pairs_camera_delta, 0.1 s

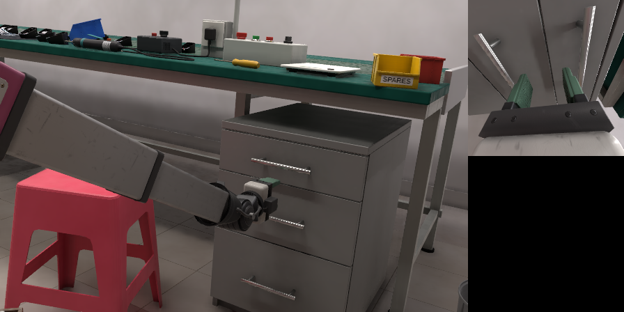R 94 97 1243, 50 -18 84, 8 -96 -26, 55. Camera 853, 7 -96 -25

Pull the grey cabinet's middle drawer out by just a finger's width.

position x=-7 y=+44 z=+7 rotation rx=-0.1 ry=+0.0 rz=+0.0 grip=+1
